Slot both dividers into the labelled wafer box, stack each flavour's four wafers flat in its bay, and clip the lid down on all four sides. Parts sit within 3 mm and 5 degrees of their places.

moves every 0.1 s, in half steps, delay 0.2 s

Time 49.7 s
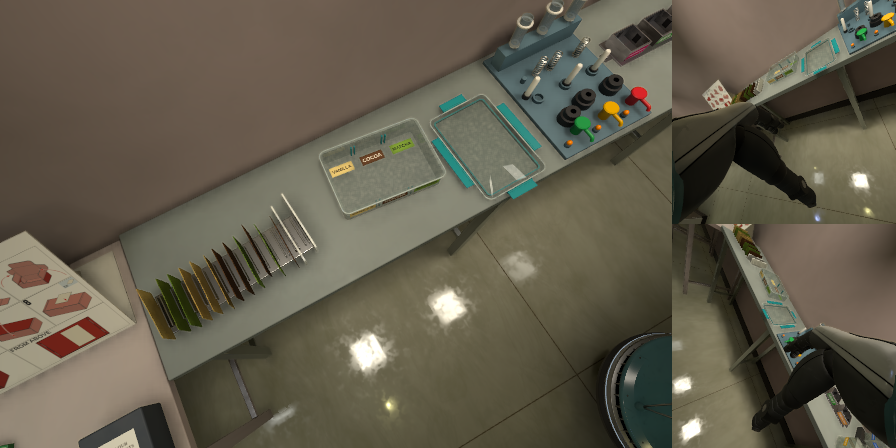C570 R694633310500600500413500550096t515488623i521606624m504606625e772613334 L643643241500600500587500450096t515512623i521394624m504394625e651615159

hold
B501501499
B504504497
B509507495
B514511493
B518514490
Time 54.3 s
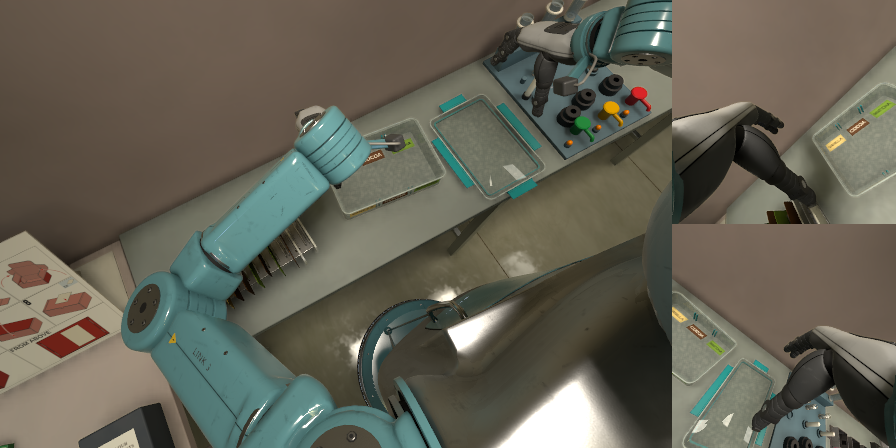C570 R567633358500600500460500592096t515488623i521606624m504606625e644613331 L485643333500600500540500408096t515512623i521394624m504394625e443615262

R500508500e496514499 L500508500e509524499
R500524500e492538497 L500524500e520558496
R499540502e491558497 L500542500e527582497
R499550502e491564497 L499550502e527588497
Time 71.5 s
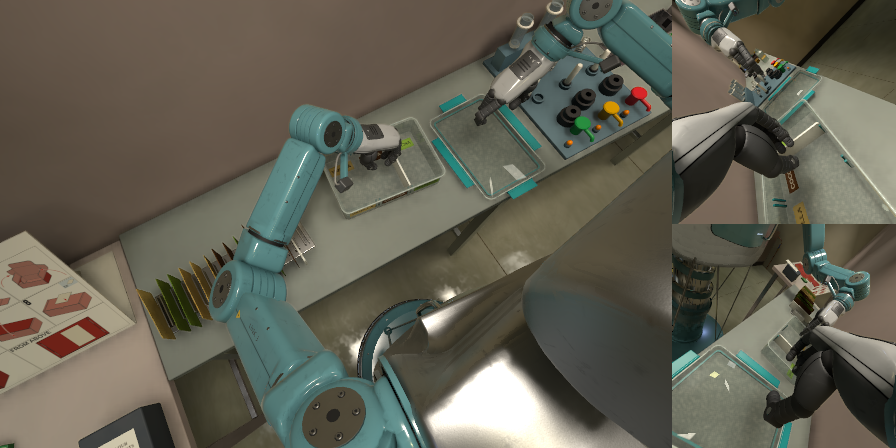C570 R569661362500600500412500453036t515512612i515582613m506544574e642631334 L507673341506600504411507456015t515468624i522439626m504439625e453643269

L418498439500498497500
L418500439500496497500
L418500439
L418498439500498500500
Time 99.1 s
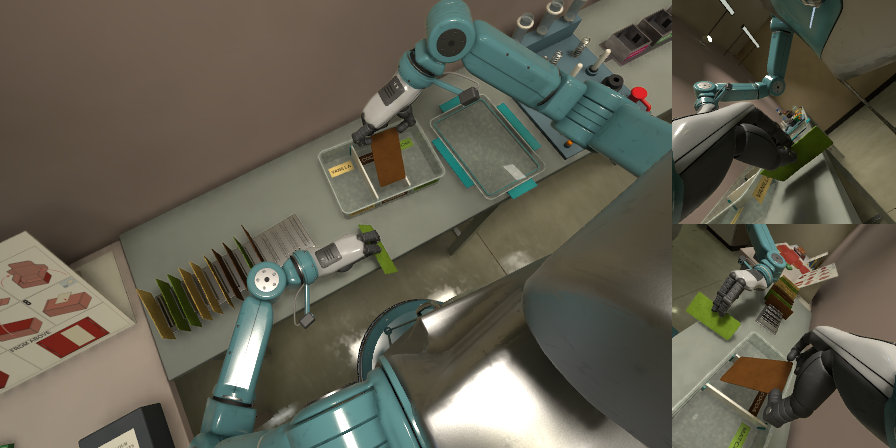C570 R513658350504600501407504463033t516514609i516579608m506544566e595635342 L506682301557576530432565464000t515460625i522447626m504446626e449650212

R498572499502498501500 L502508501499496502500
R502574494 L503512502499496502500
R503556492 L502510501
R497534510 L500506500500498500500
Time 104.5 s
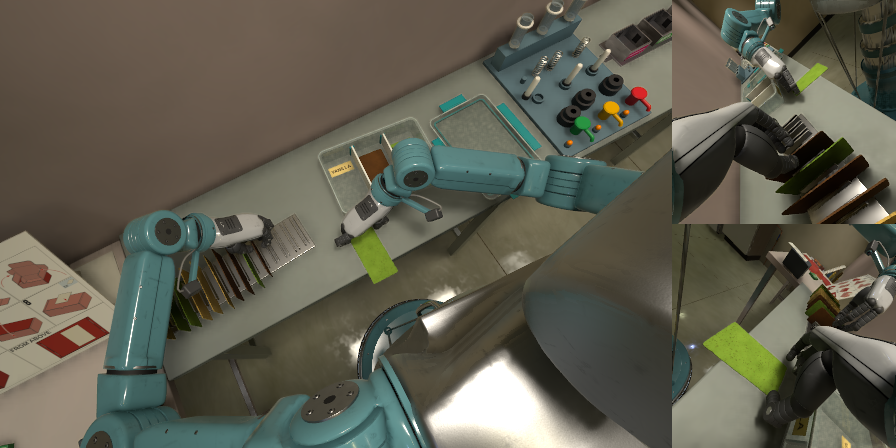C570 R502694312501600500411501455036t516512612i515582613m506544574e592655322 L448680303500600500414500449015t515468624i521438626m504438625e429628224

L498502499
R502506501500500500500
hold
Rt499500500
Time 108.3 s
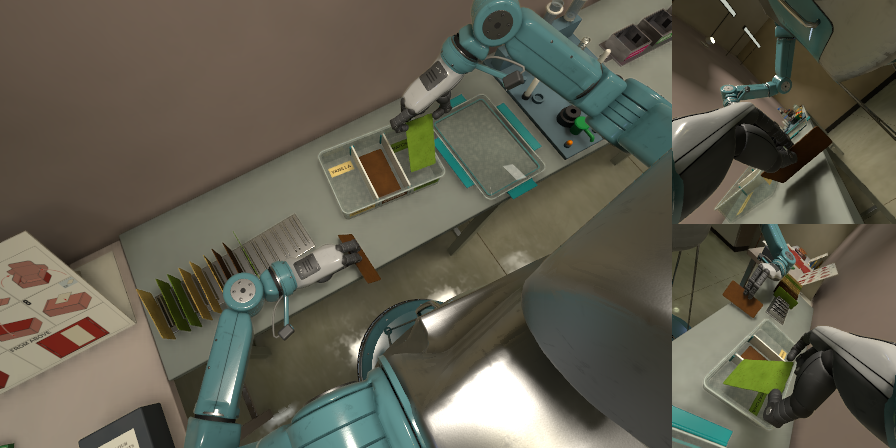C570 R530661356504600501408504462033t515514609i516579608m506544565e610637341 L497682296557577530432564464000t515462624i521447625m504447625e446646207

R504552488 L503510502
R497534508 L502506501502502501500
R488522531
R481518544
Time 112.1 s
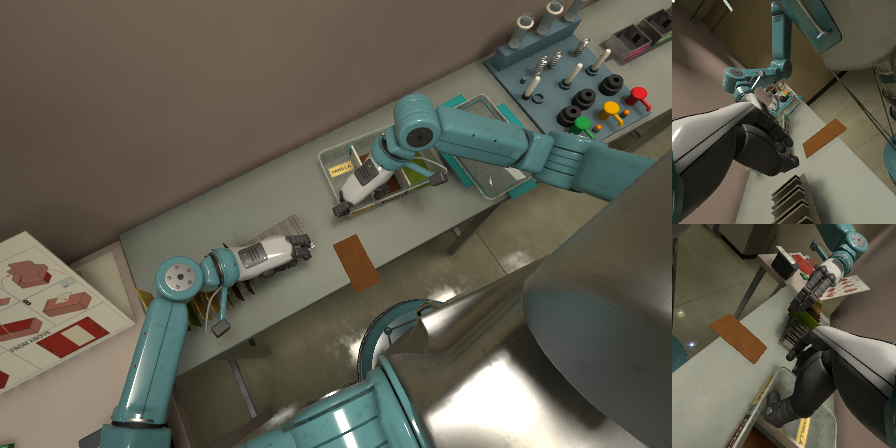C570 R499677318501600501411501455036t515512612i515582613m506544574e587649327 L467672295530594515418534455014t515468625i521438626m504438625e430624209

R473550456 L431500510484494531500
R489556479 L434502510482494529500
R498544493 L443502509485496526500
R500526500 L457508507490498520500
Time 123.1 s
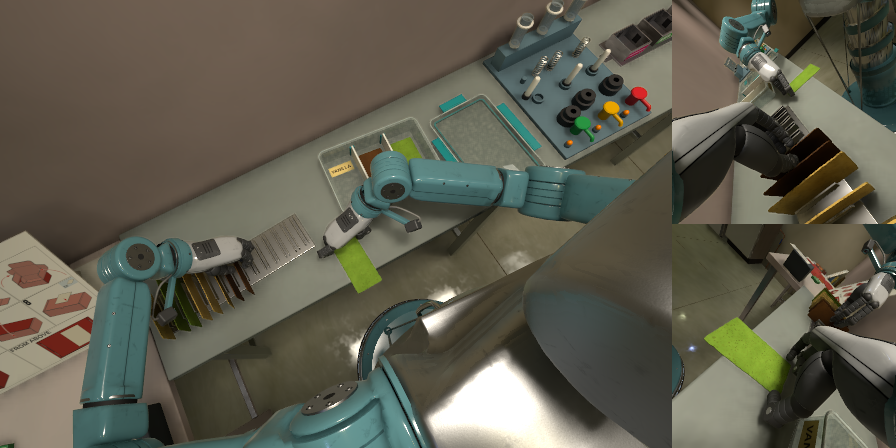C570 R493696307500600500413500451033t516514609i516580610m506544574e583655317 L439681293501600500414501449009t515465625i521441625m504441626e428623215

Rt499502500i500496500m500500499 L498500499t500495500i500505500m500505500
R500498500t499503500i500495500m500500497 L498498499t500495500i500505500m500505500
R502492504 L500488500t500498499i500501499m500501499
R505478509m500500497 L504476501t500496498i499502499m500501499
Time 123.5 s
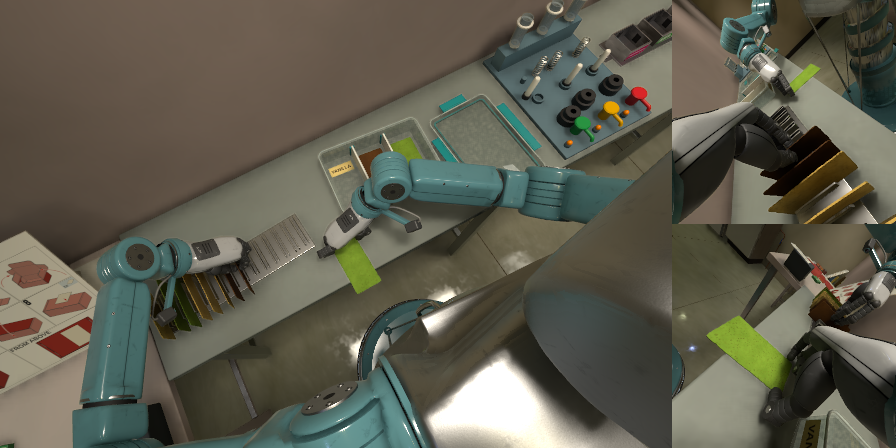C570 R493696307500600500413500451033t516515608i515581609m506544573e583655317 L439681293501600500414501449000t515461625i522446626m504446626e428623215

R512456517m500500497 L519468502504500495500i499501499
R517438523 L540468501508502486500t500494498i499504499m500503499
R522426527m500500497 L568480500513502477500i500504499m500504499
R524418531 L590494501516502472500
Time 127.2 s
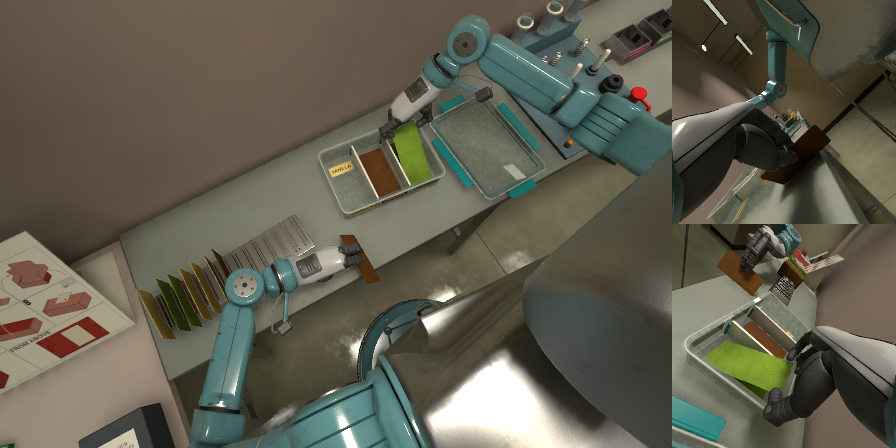C570 R527681366501600500408501462033t516515608i516580610m506545566e605641338 L497684296557577530429564471000t515461624i521446626m504448626e448648210

R501506498
hold
hold
hold
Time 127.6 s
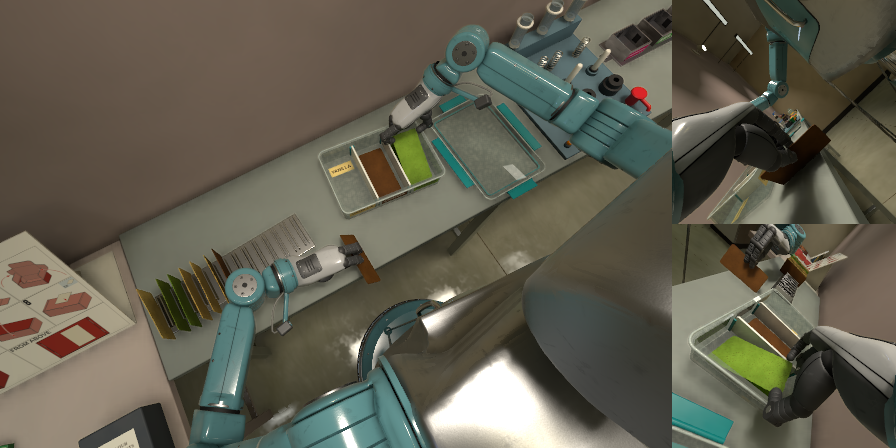C570 R527683365501600500408501462033t516515608i516580610m506545566e605641338 L497684296557577530429564471000t515461624i521446626m504448626e448648210

Rt499502500i500498500 L498500499t500497499i500502499m500501499
Rt499500500i500499500 Lt501500500i500501500m500501500
Rt500498502i500502502m500500501 Lt500501500i500499500m500499500
Rt500496503i500503503m500499504 Lt500502500i500498500m500498500
Rt500497503m500500505 Lt500502500i500497500m500497500
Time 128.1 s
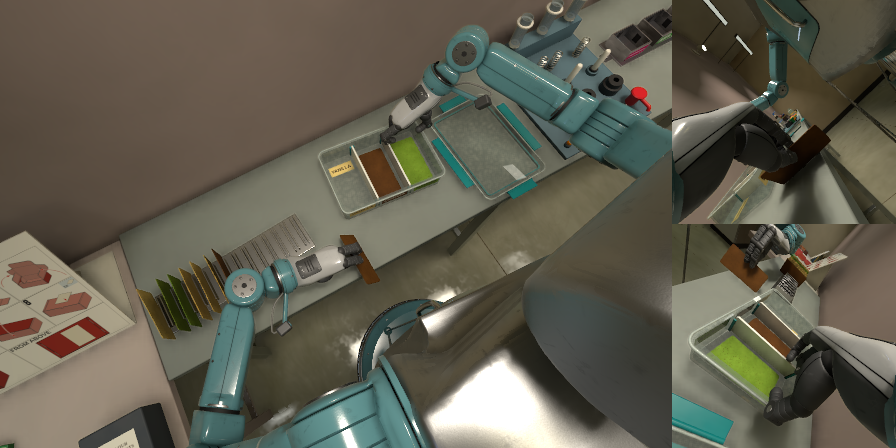C570 R527683365501600500408501462032t515515609i516580610m506545566e605641338 L497684296557577530429564471000t515462625i521446626m504447626e447648210

Rm500500506 Lt500503500i500497500m500497500
Rm500500505 Lt500505500i500494500m500492500
Rm500499503
R500494500 L496502499m500496500
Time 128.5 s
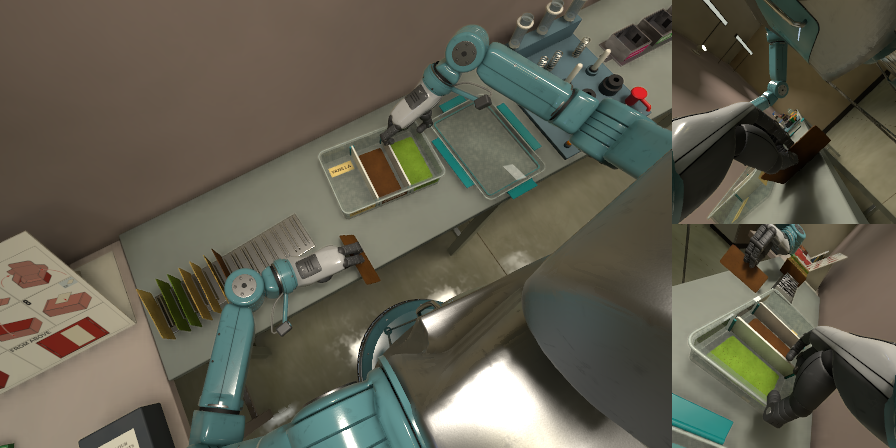C570 R527683365501600500408501462036t515512611i516582612m506544572e605641338 L497684296557577530429564471008t515465625i521442626m504443626e447648210

R500482500t500499500 L491502495
R489472484 L486494492
R476470459 L482484491
R460478434500496500500m500500501 L477470487
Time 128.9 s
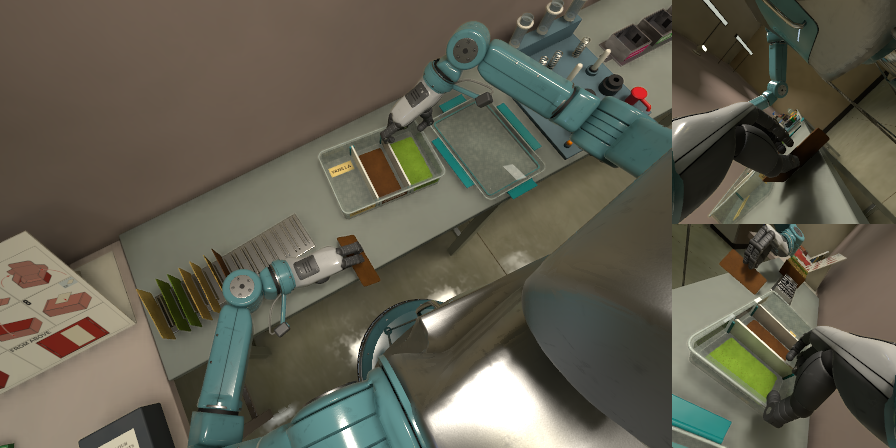C570 R526680364501600500408501462036t515512612i516582612m506543574e605641338 L496684295557577530429564471014t515468625i521439626m504439626e447647209

R451490416 L475456486
R446500410500496500500 L461450488496500505500e464452485
R446502407500496500500 L445452490492498514500
R446502407499494502500 L432468493487496523500
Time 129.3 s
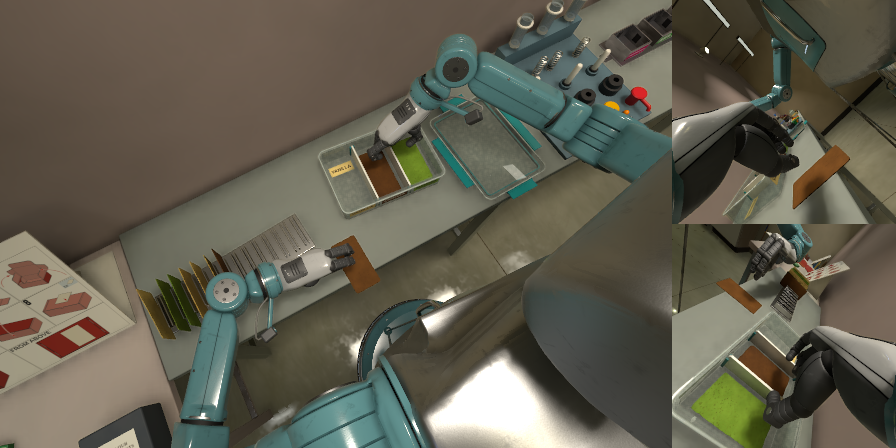C570 R517677348501600500408501460036t515512612i516582612m506543574e601644335 L489676293556578529428563470014t515468625i521438626m504439626e442640206

R446502407 L430486496484496528500
R444502409502496501500 L427496499482496529500
R444502409502496501500 L426502501482494529500
R444504409500496500500 L426502501481494531500
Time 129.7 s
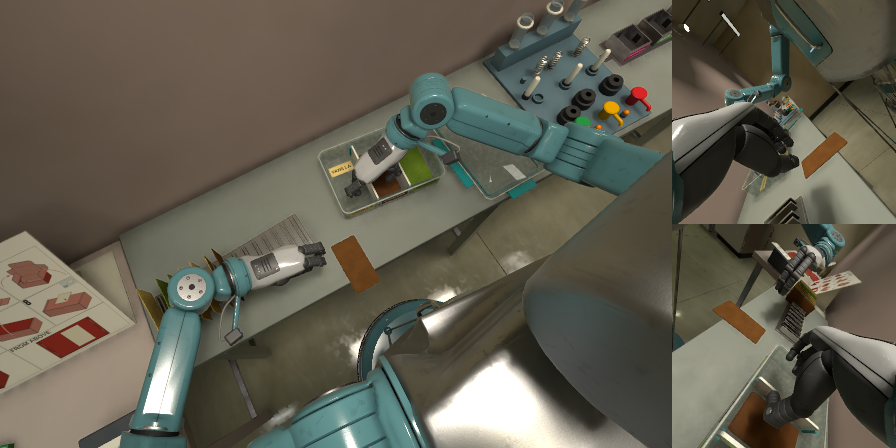C570 R505677328501600501410501457036t515512611i516582612m506543574e593648330 L474672291539590521419544462014t515468625i521438626m504439626e433627206

R446508410500496500500 L429502500481494531500
R458528430499496502500 L429502500483496532500
R476552456 L428502502483496532500
R489556481 L428502502481494531500
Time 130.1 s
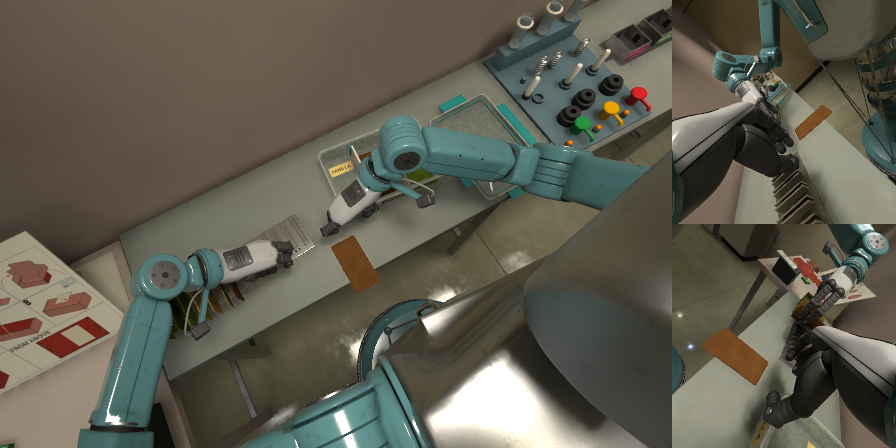C570 R494680310501600501411501454036t515512611i516582612m506543574e582650323 L457673291517598510413519455014t515468625i521438626m504439626e428619209

R495544494 L429502500482494529500
R498524499 L433502501482496529500
R500510500 L438504502484496528500
R502502501 L453510502488496521500
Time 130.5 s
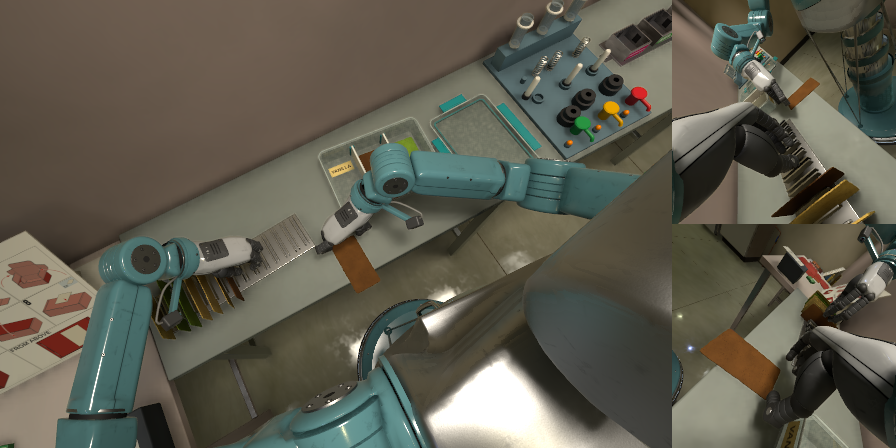C570 R492689307500600500411500454036t515512611i516582612m506543574e582653320 L441673291495600496413493451014t515468625i521438626m504439626e426617213

L474516500493498512500
L490514500
hold
L500502500
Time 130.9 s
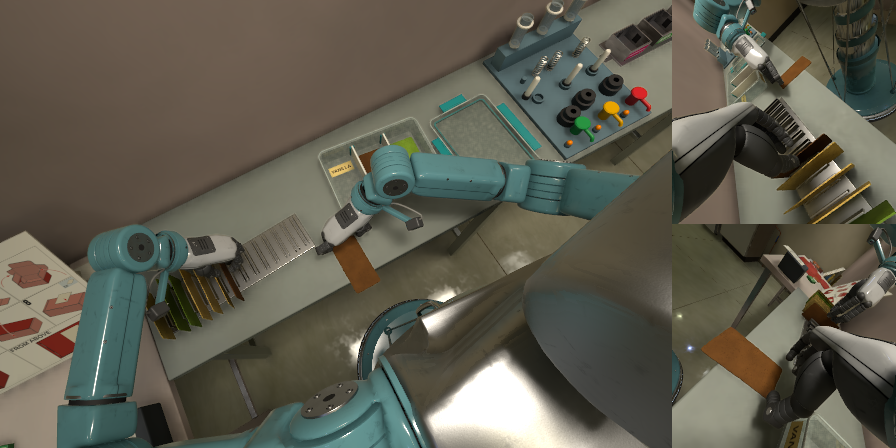C570 R492690307500600500411500454036t515512611i516582612m506543574e583653320 L434676291484598490416482450014t515468625i521438626m504439626e426619216

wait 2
R500504500501498498500 L500500500500500503500
R499512502 L502500501499500504500
R499518502500498500500 L504502501495502509500
R500524500500498500500 L506504502493502512500
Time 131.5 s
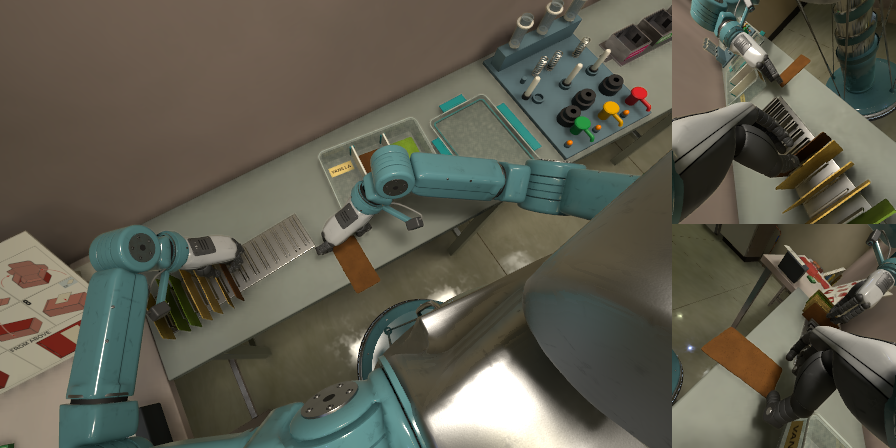C570 R492690307501600501412501453036t515512611i516582612m506543574e582653320 L434676291483598490416481450014t515468625i521438626m504439626e426619216

R500524500500498500500 L505510504493502512500
R498520499 L505516504494502511500
R498512499 L504520501
R500506500 L500520500
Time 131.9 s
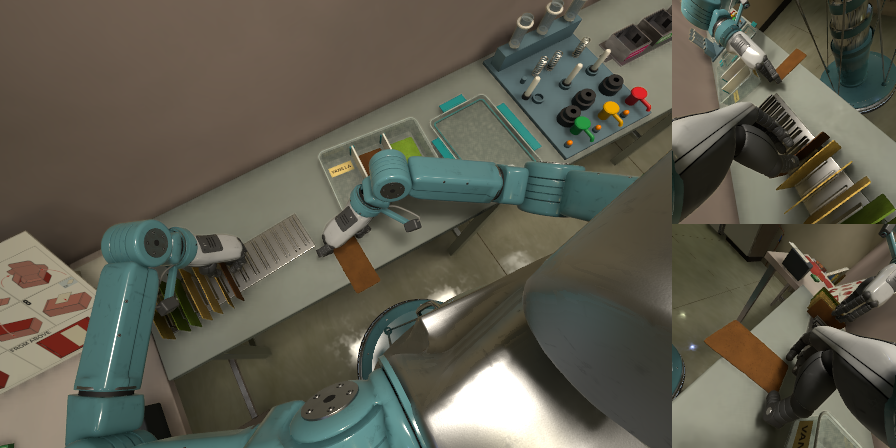C570 R492695307501600501412501452036t515512611i516582612m506543574e582654318 L435678291475596486417472452014t515468625i521438626m504439626e427621219

Ri499501501 L497516498502500497500
L494506498506500489500
L492498497509498485500
L492498497512498481500
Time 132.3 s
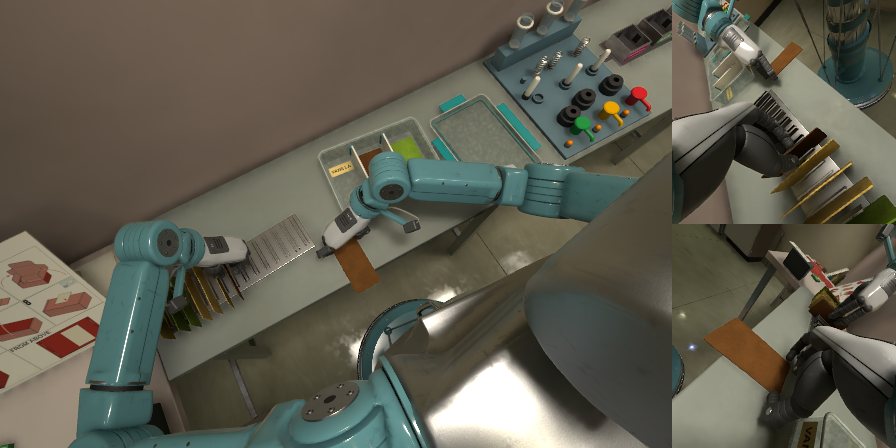C570 R492695307500600501412500452036t515512611i516581612m506543574e582654318 L435681291475596486417472452014t515468625i521438626m504439626e427622218

L494498498508500486500
Ri499502501
hold
hold
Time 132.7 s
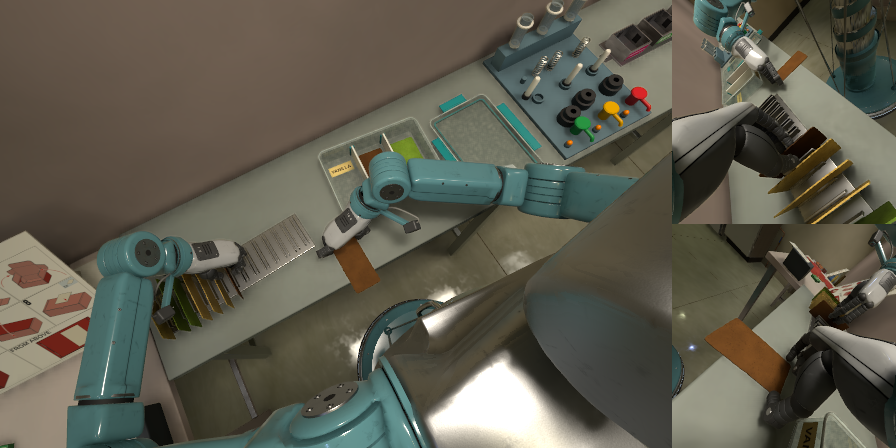C570 R492695307500600500412500452036t515512611i515581612m506543574e583654318 L434681290486599493415484450014t515468625i521438626m504439626e427621216

Rt499500501
hold
Ri499503501
L500502500
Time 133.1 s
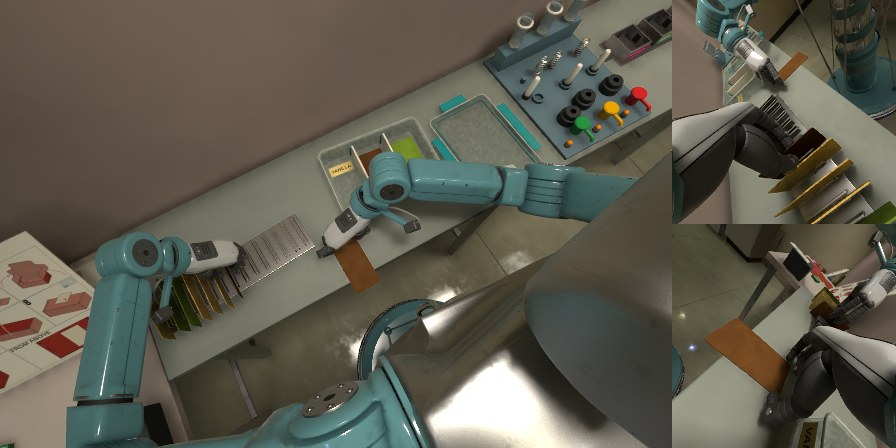C570 R492695307500600500412500452036t515512612i515581612m506543574e583654318 L434681291486599492415484450014t515468625i521438626m504439626e427621216

Ri500503501
hold
Rt501504495i501497495 Lt500495500i500505500m500505500
R500508500t501505495i501496495 Lt500494500i500506500m500506500
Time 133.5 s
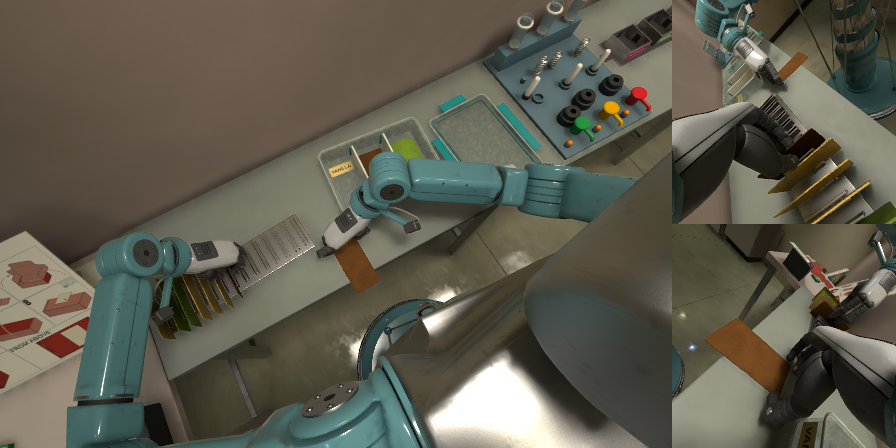C570 R492695307500600501412500452036t515512612i515581613m506543574e583654318 L434681290486599492415484450014t515468625i521438626m504439626e427621216

Ri501495496 L500500500500500497500t500494500i500506500m500506500
R501502498t500500502i500499501 Lt500494500i500506500m500507500
Rt499502502i500495501m500500498 Lt500495500i500506500
Rm500500497 Lt500499499i500502499m500502499
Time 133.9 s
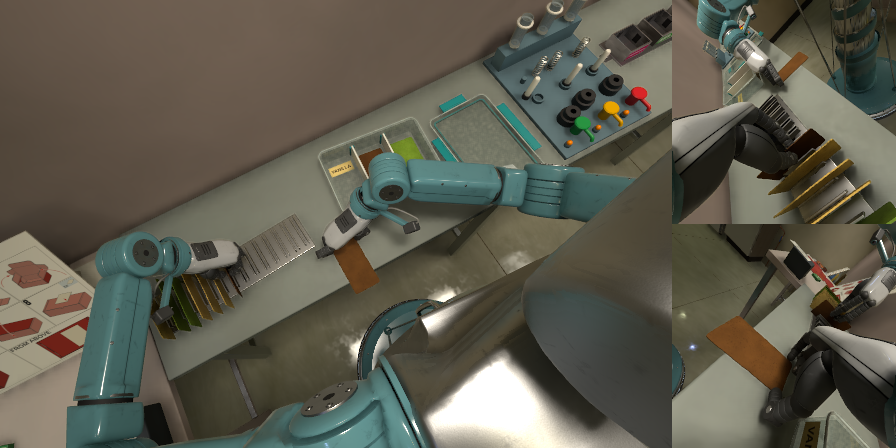C570 R492696307501600501412501452032t516515608i516581608m506543574e583654318 L434681290487599492414485451003t515462625i521444626m504445626e427621216

R502498501t500503499i501495498m500500497 L500498500t500495498i499503498
R504488505m500500497 L500486500i499502498
R506470512 L504472501501500498500t501495498i500500499m500501499
R508442519i500497499m500500497 L520466500503500492500t501495498i500499499
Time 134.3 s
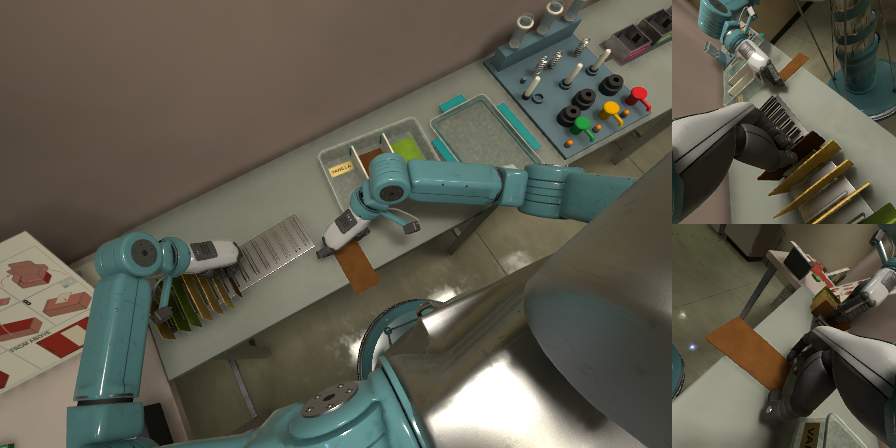C570 R493696307501600501412501452033t515514610i516579609m506543572e583654319 L434680290487599492414485451000t515462625i521449626m504447626e427620216

R510420526 L543470500507502485500
R512408530m500500497 L566486500513502477500
R515406532 L583500501518502471500
R516406535 L590506501519502466500e507504478
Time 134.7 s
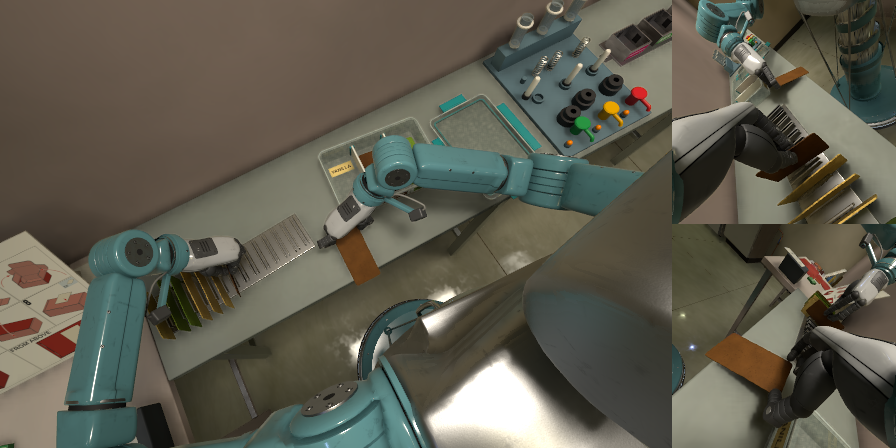C570 R494682312500600501412501452033t516514609i516579609m506544568e583649325 L441674291494600496413493451000t515462624i521449626m504447625e427618213

R518412542 L592506503519502466500e510514480
R526426558500504497500 L590506501519500466500
R535446575500506497500 L590506501519500466500
R541470590501508496500 L590506501519502466500
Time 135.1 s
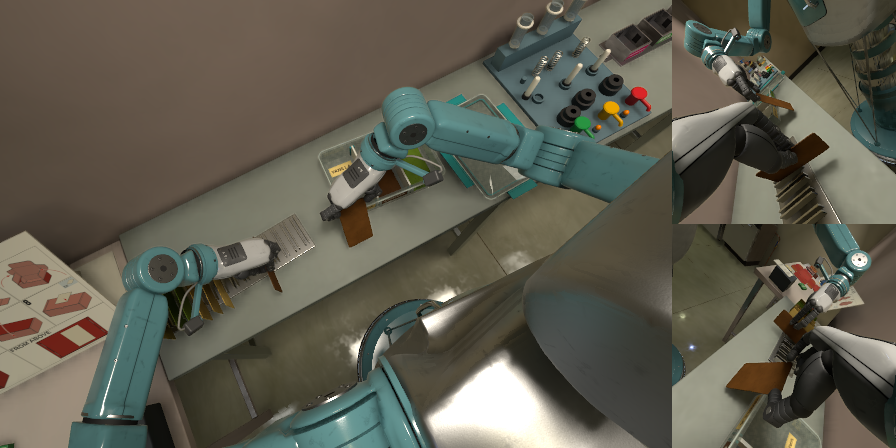C570 R498663320500600501412501452033t516514609i516579609m506544567e583642333 L461675292518598510414520453000t515462624i521449626m504447625e429621209

R544490597502510497500 L592506503519502466500
R542500593501510498500 L592508503519502466500
R539504581501510498500 L586512503517502468500
R527504556 L574522502514502473500
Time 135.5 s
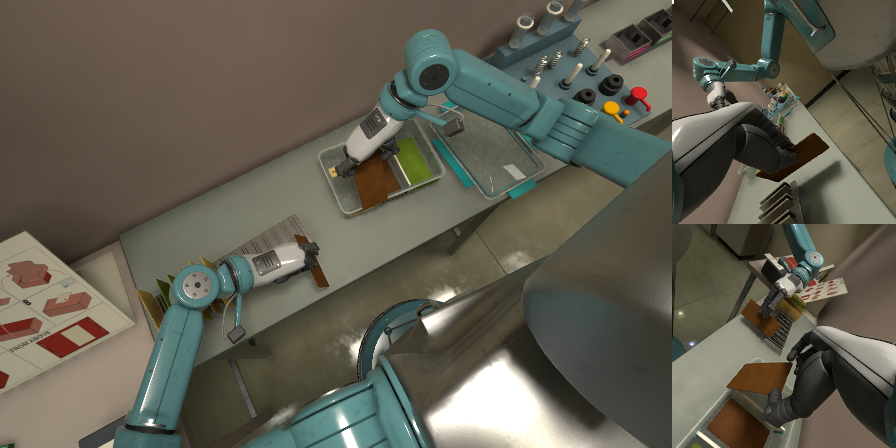C570 R507657339503600501409503458033t516514609i516579609m506544567e590637339 L481676293541588522422547458000t515462624i521449626m504447625e437633205

R516502535501504498500 L556532500510502480500
R506500515 L530532500506500489500
L510528500
L503516500500500500500
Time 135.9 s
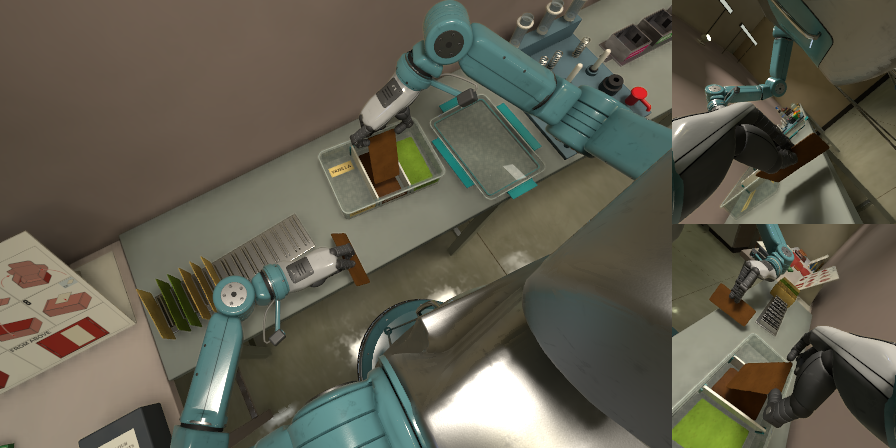C570 R512658350504600502408504462033t516514609i516579609m506544567e594636341 L496681293557577530432564464000t515462624i521449626m504447625e446644205

hold
hold
R507522485 L503502502498498499500
R512544471 L506504505495496496500
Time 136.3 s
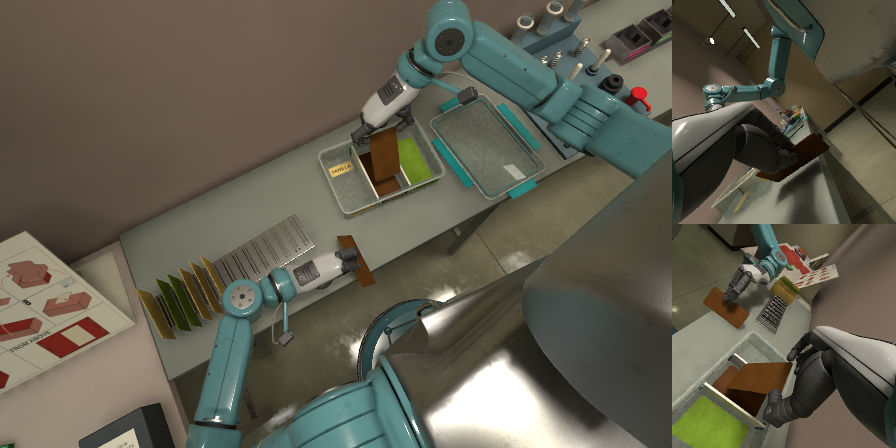C570 R512658350504600502408504462033t516514609i516579609m506544567e594636341 L497683293557577530432564464000t515462624i521449626m504447625e447645205

R512554471 L508506506492494497500
R507548485 L508504506494494498500
R496534512 L505502504
R485522536 L502502501498498499500
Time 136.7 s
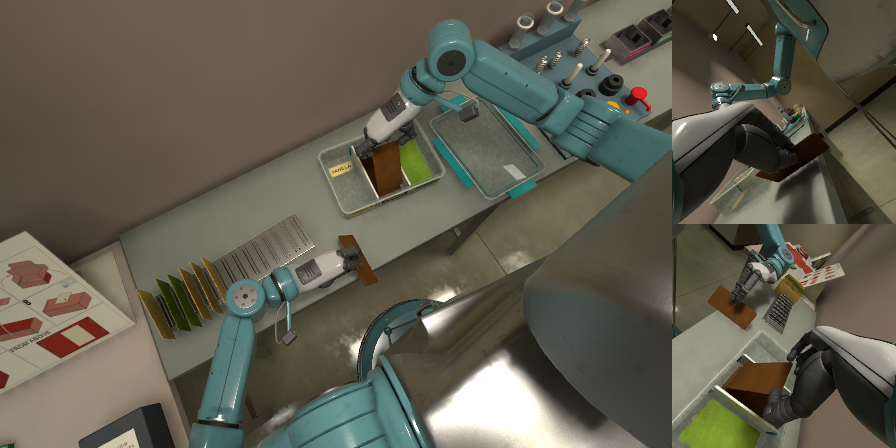C570 R514666345504600502408504462033t516514609i516579609m506544567e598642337 L498684294558577529435564460000t515462624i521449626m504447625e448646205

R477522553
R475528562 L498500499
R478536554500500500500
R485542539
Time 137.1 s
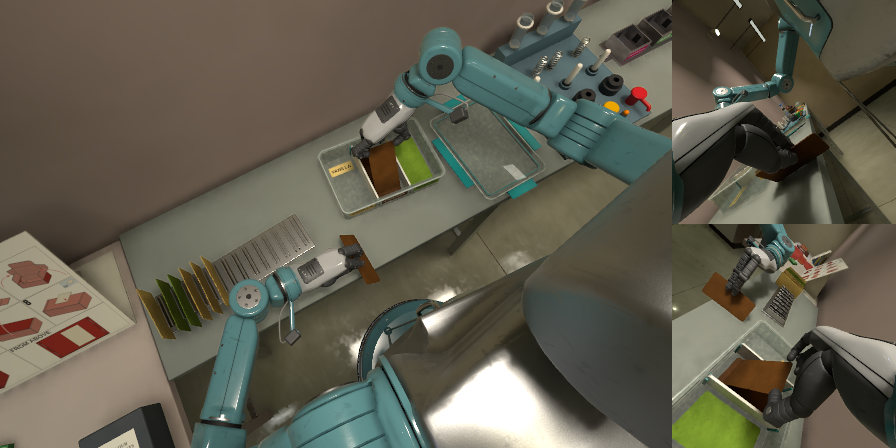C570 R511672354504600501408504462033t516514609i516579609m506544567e592639338 L498685295558576529436564458000t515462624i521449626m504447625e448646205

R494544518
R500542500
R503532492t500503498i500497499m500501499
R502518494t500500498m500500508
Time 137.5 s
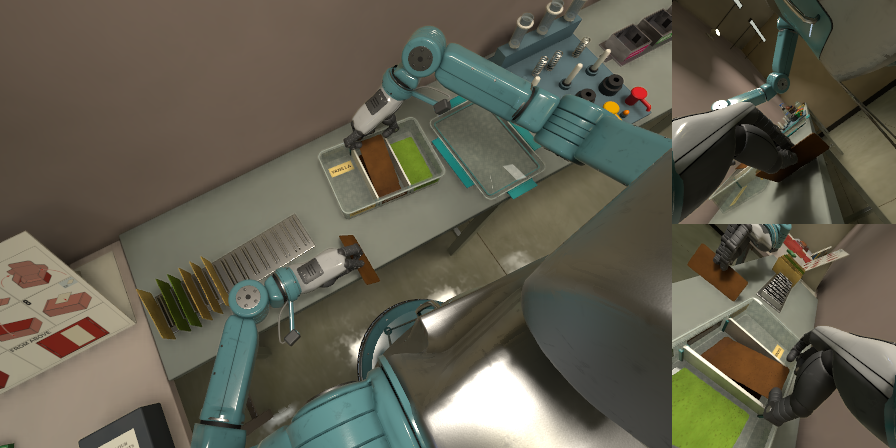C570 R508681360504600501408504462029t516517609i516577608m506544567e589639337 L498684295558576529436564458000t515462624i521449626m504447625e448646205

Rt501502498i501495500m500500508
Rt501504499i501495500
R500500500i501495500
Rt499496501i499507500 Lt500497499i501497500
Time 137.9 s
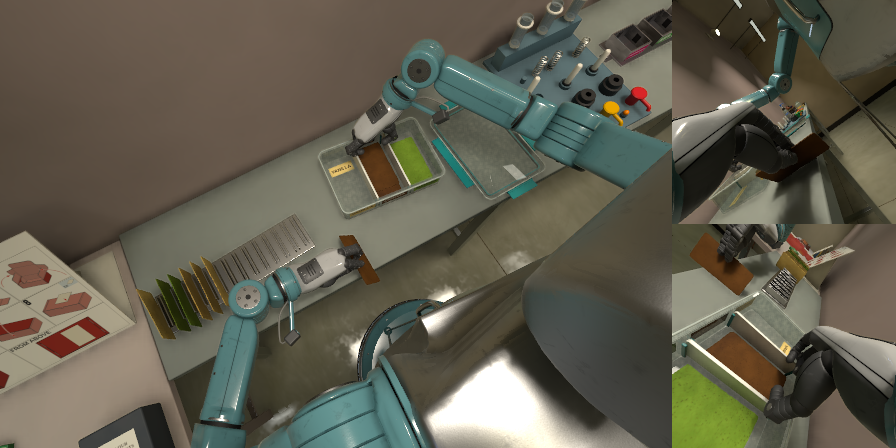C570 R509685359504600501408504462025t516519607i517573608m506543573e589640336 L498684294558576529436564458000t515462624i521449626m504447625e448646205

Rt499491505i498512505 L498500499t500499500i500499500m500501500
Lt500501500m500499500
Rt499495504 L498502499t500501500i500498501m500498500
Lt500502500i500495501m500497500
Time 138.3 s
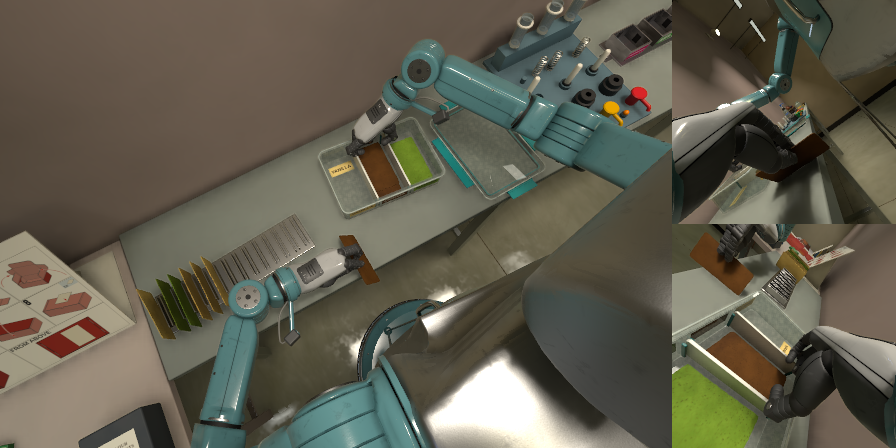C570 R509685359504600501408504462032t516515609i516579611m506544574e589640336 L498684294558576529436564458000t515463625i521449626m504447625e448646205

Lt501502500m500497500
Ri500501501 Lt501506500i500489501m500493500
Li500488501
Lt500502500i500490500
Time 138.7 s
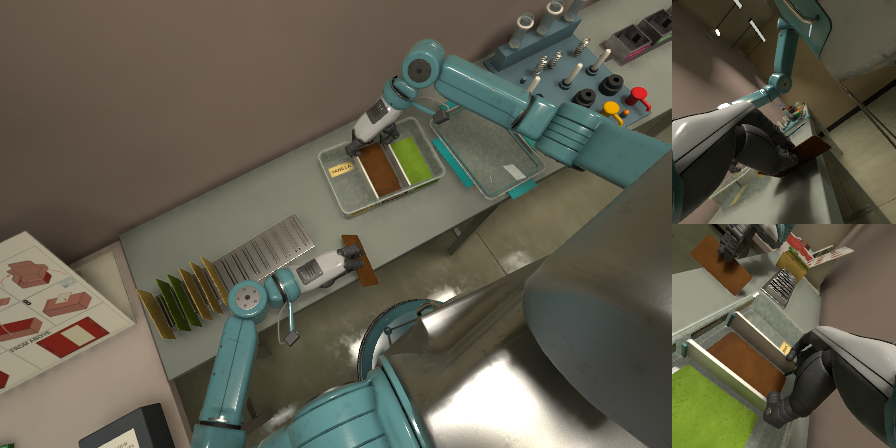C570 R509685359504600501408504462036t515512612i515581612m506544574e589640336 L498685294558576529436564458005t515466625i520449626m504444625e448646205

Lt500499500
Li501498499
R500498500
R500492500
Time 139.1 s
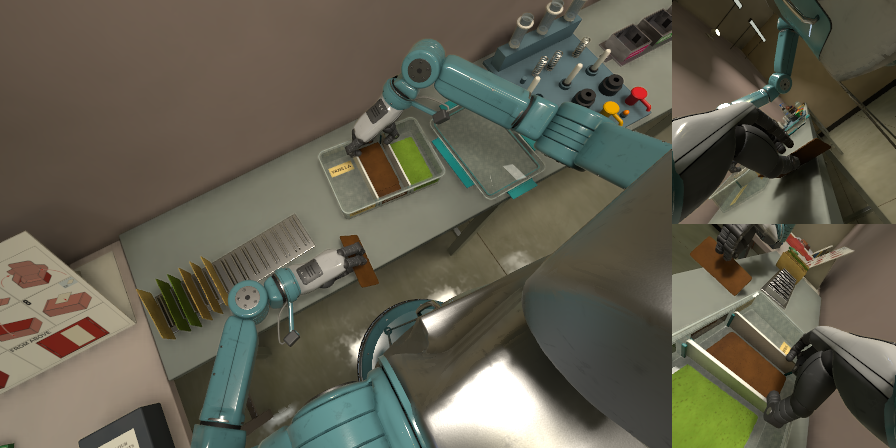C570 R509684359504600501408504462036t515512612i515581613m506544574e589640336 L498685294558576529436564458016t515469625i520439626m504438625e448646205

R500482500
R500470500
R500464500
R500472500
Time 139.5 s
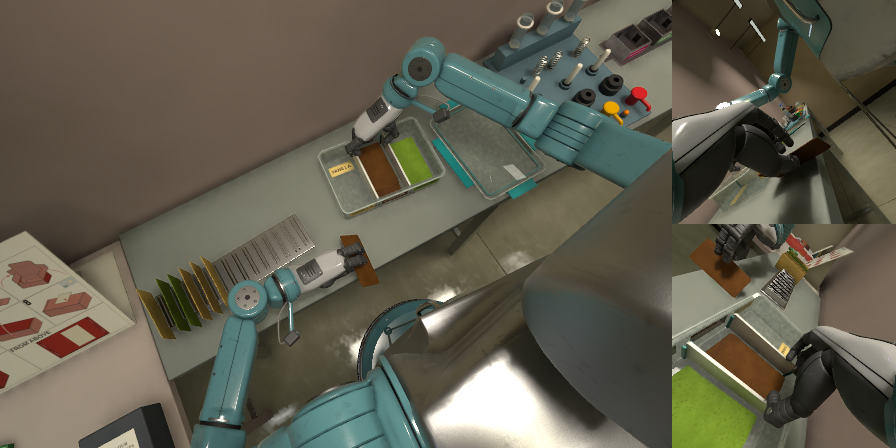C570 R509682359504600501408504462036t515512612i515582613m506544574e590639337 L498685294558576529436564458015t515468625i521438626m504438625e448646205

R500484500
R500492500
hold
hold
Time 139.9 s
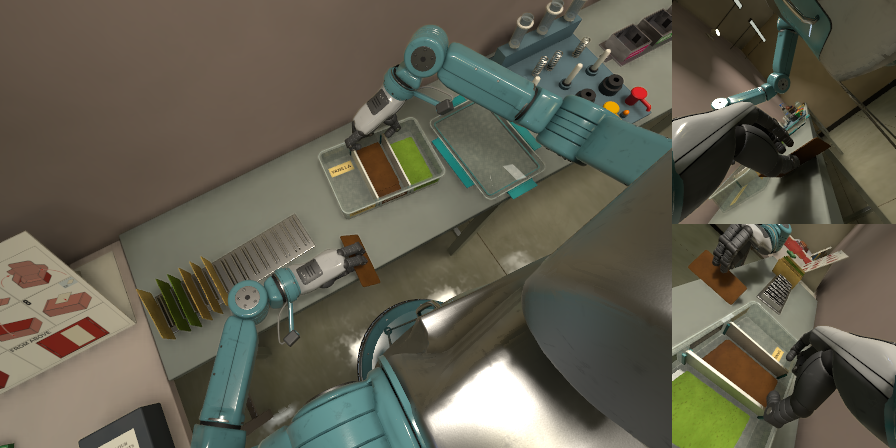C570 R509677359504600502408504462036t515512612i515582613m506544574e590638338 L498685294558576529436564458015t515468625i521438626m504438625e448646205

hold
Rt509505502i500506501m500500503
Rt536522501i501522504m499506525
Rt552543491i504545496m497543550
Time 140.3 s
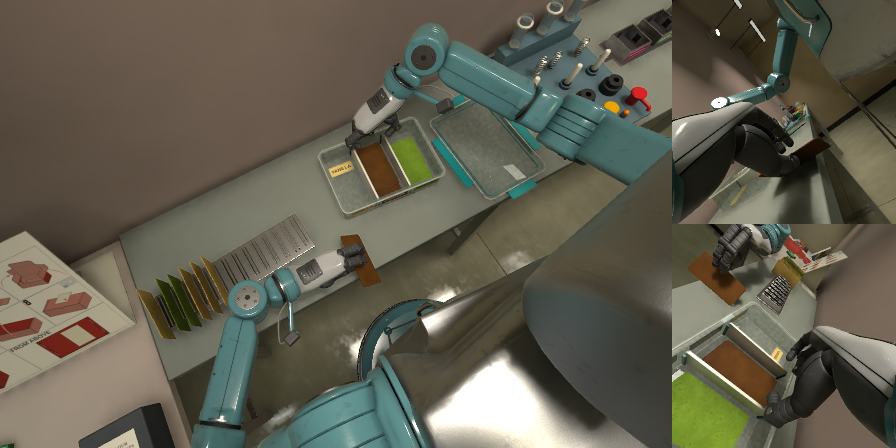C570 R509677359504600501408504462036t515512612i515582613m506544575e590638338 L498685294558576529436564458015t515468625i521438626m504438625e448646205

Rt546561475i508547488m499596533
Rt517567464i508536482m503601502
Rt491553468i508518486m498567478
Rt482532480i505508492
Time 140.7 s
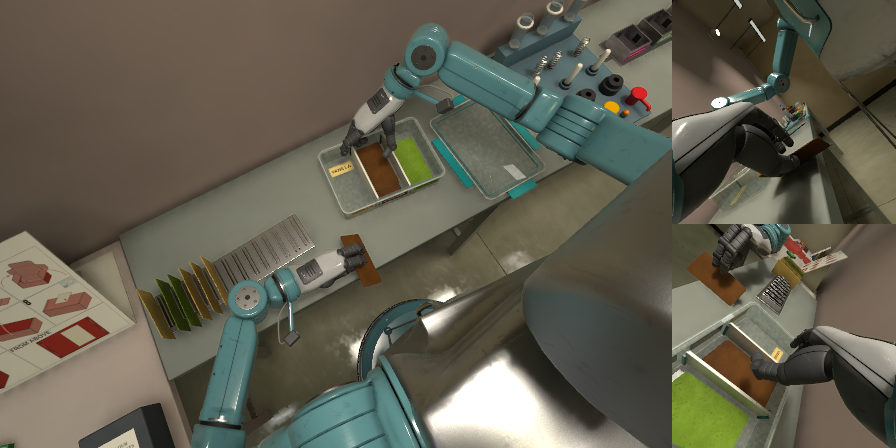C570 R509677359504600501408504462044t573561600i520630608m506609627e590638338 L498685294558576529436564458015t515468625i521438626m504438625e448646205

Rt489511493i503504496m498507492
Rt492504499
R506498499501500498500t495502501
R513494500502500494500
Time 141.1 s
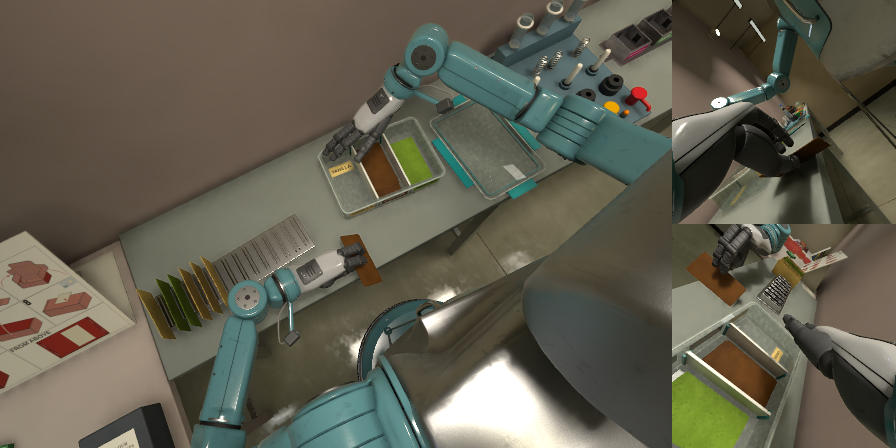C570 R509677359504600501408504462030t560603573i527643597m505652603e590638338 L498685294558576529436564458015t515468625i521438626m504438625e448646205

R527490498505500486500
R541484496508500481500
R556480496510500475500
R565476495512500471500
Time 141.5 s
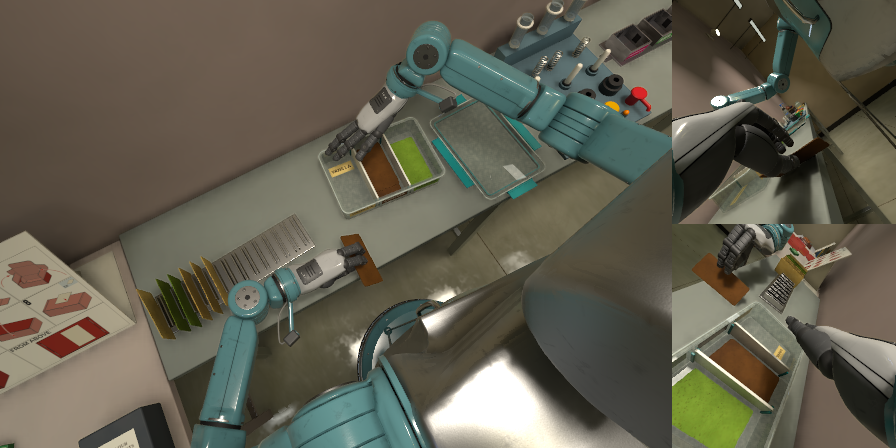C570 R513675359511599504408511462030t556604574i527644597m505653602e592637339 L498685294558576529436564458015t515468625i521438626m504438625e448646205

R566474496512500469500
R565476495512500469500
R555496495510500475500
R541518496508500481500
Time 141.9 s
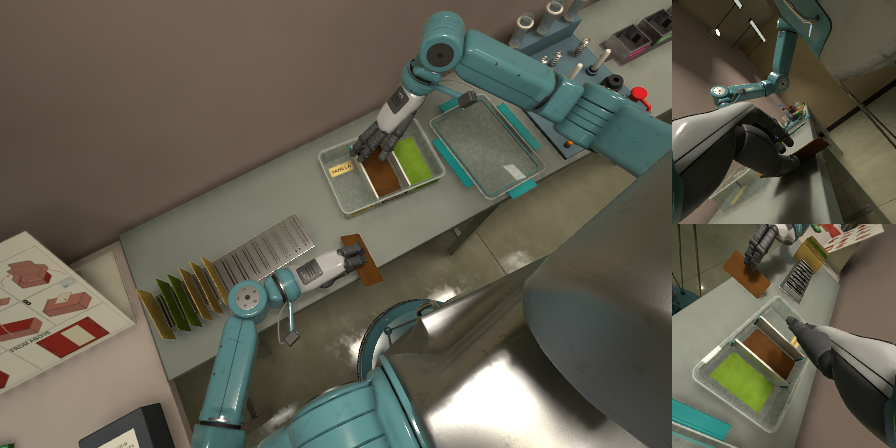C570 R528670358531594513413533464029t556604574i527644597m505653602e598634343 L498685294558576529436564458015t515468625i521438626m504438625e448646205

R522538497504500488500
R507548501
R500544500
R500532500
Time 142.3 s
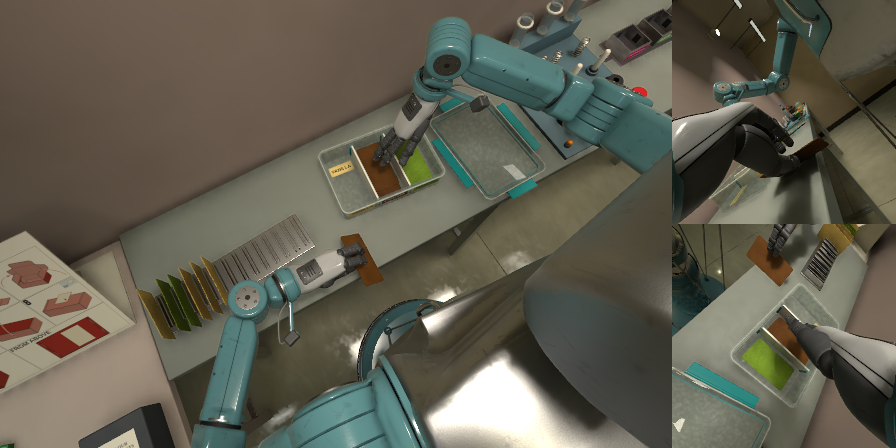C570 R535674358542589518418546466029t556604574i527644597m505653602e600636342 L498685294558576529436564458015t515468625i521438626m504438625e448646205

R500518500
hold
hold
hold
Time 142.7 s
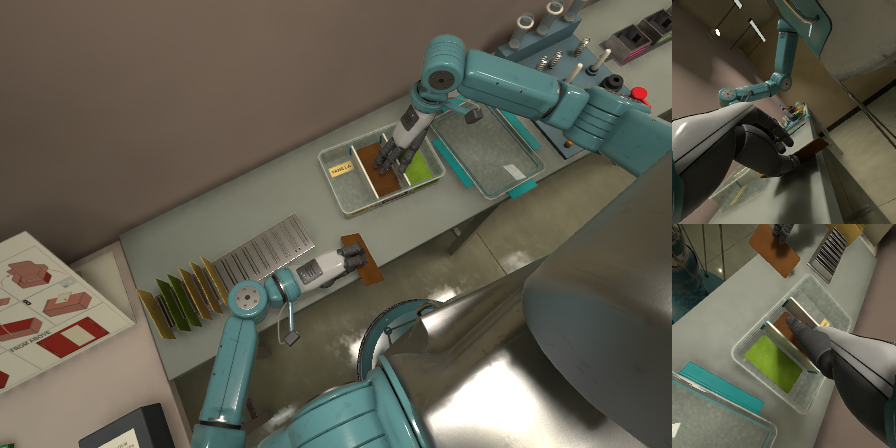C570 R535680358542589517418546466029t556604574i527644597m505653602e601637341 L498685294558576529436564458015t515468625i521438626m504438625e448646205

R498506499500502500500
R498514499
R501514498
R500510500
